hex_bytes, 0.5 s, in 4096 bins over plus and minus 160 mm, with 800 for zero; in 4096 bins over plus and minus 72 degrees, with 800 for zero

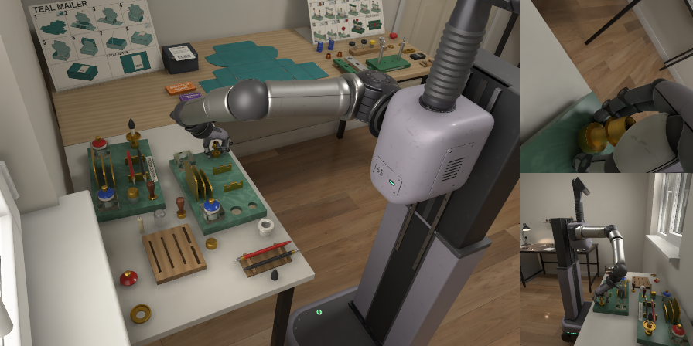R -86 817 1035, 0 100 -1, 82 1 57, 35, tips 13 15 105, 19 63 106, 5 63 105, -8 34 55. Base. Camera 854, 4 65 76, 100 -6 0

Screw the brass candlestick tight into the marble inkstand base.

80A8167FA7F17F91A6913800800800800800800800800800800800800800800800
